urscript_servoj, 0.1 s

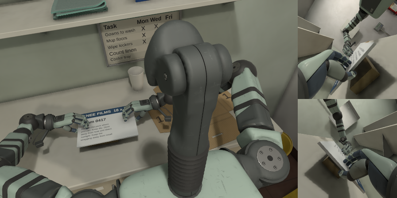R joints 109 25 39 97 -33 -19 -82, 486 61 74, 5 62 -78, 6 78 63, 25, tips 13 20 104, 18 56 105, 3 58 105, -10 53 102. L joints 98 57 53 70 -26 -81 -90, 500 253 75, -5 -63 -78, 8 77 -63, 23, tips 13 -20 104, 18 -56 105, 3 -57 105, -11 -52 102. Torso joints 711. Base. Camera -128 107 737, 72 -16 -67, -28 -96 -7
servoj([1.8972, 0.4448, 0.6861, 1.6959, -0.5743, -0.3296, -1.4322]) # right
rq_move(177) # right
set_thumb([0.013, 0.020, 0.104]) # right
set_index([0.018, 0.056, 0.105]) # right
set_middle([0.003, 0.058, 0.105]) # right
set_ring([-0.010, 0.053, 0.102]) # right
servoj([1.7041, 0.9940, 0.9278, 1.2133, -0.4532, -1.4099, -1.5680]) # left
rq_move(181) # left
set_thumb([0.013, -0.020, 0.104]) # left
set_index([0.018, -0.056, 0.105]) # left
set_middle([0.003, -0.057, 0.105]) # left
set_ring([-0.011, -0.052, 0.102]) # left
set_torso([0.711])
set_base([0.000, 0.000, 0.0000])

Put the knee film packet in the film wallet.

servoj([1.9035, 0.4373, 0.6854, 1.6948, -0.5646, -0.3272, -1.4277]) # right
rq_move(223) # right
set_thumb([0.014, 0.030, 0.102]) # right
set_index([0.018, 0.050, 0.104]) # right
set_middle([0.003, 0.054, 0.104]) # right
set_ring([-0.010, 0.054, 0.102]) # right
servoj([1.7136, 0.9893, 0.9144, 1.2111, -0.4526, -1.4093, -1.5706]) # left
rq_move(228) # left
set_thumb([0.014, -0.030, 0.102]) # left
set_index([0.018, -0.051, 0.104]) # left
set_middle([0.004, -0.054, 0.104]) # left
set_ring([-0.010, -0.051, 0.101]) # left
set_base([-0.004, -0.051, 0.0354])
